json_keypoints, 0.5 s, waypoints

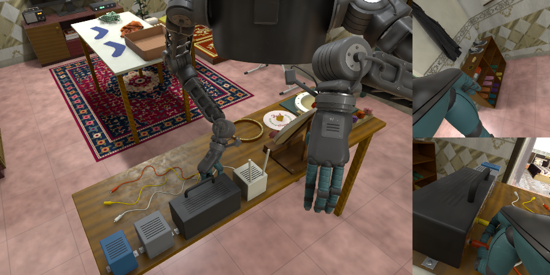R 200 -144 33, 23 24 -94, 74 -68 0, 0, tips 17 36 105, 19 56 107, 7 45 63, -10 43 56. L 506 142 463, 0 0 -100, -100 0 0, 96, tips 15 12 123, 21 -106 124, 4 -106 125, -13 -107 122. Base. Camera 917 71 891, -73 -24 -64, -26 96 -6
{"right": {"points": [173.0, -172.9, 145.9, 192.7, -137.1, 32.6, 207.5, -150.6, 32.7], "thumb": [16.8, 35.7, 104.6], "index": [18.7, 56.4, 107.0], "middle": [6.5, 44.8, 63.0], "ring": [-9.9, 42.9, 56.0]}, "left": {"points": [506.3, 142.7, 582.8, 448.1, 142.4, 462.9, 564.1, 142.5, 462.7], "thumb": [15.1, 12.0, 123.1], "index": [21.1, -105.7, 124.2], "middle": [4.0, -106.2, 125.3], "ring": [-12.5, -106.9, 121.5]}, "base": [0.0, 0.0, 0.000]}

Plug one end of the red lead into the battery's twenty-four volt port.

{"right": {"points": [183.0, -157.8, 148.1, 203.1, -121.2, 35.2, 217.8, -134.7, 35.2], "thumb": [19.7, 51.5, 96.8], "index": [21.7, 39.3, 97.9], "middle": [6.5, 44.9, 63.0], "ring": [-9.9, 43.0, 56.0]}, "left": {"points": [507.2, 144.1, 583.6, 449.1, 144.0, 463.6, 565.1, 144.1, 463.6]}, "base": [-0.1, 0.0, 0.000]}
